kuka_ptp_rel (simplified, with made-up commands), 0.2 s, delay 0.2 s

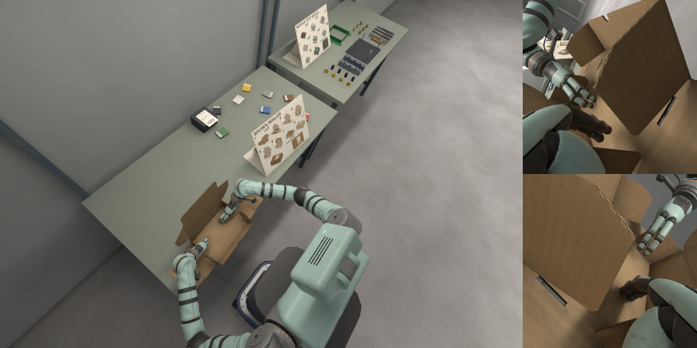R joints 40 30 -34 78 95 -79 -41, 500 -110 781, 9 1 -100, 2 100 1, 81, tips 12 -28 93, 18 105 93, 3 108 93. L joints 32 35 -31 94 87 -74 -40, 484 119 809, 27 -3 -96, -2 100 -3, 80, tips 13 7 104, 18 -85 106, 3 -86 106. Torso joints 263. Base. Camera 203 233 2045, 22 -44 -87, -78 -61 11

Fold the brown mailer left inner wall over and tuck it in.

R: PTP_REL {A1 0.06, A2 0.08, A3 0.01, A4 0.16, A5 0.05, A6 -0.08, A7 0.17}
R: SET_thumb({thumb_x 0.1, thumb_y -1.2, thumb_z -0.8})
L: PTP_REL {A1 0.93, A2 3.17, A3 2.01, A4 3.33, A5 6.34, A6 -3.88, A7 7.47}
L: GRIP(80.2)
SET_torso({t1 -0.8})
